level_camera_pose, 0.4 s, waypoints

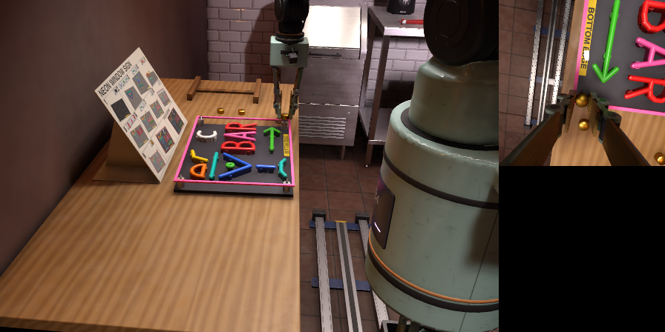R 133 616 1511, 0 100 0, -100 0 5, 25. Base. Camera 694, 1 48 88, 100 -2 0
R533654628500600500400500505025 B500500500

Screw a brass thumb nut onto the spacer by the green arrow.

R533655628500600500400500505014
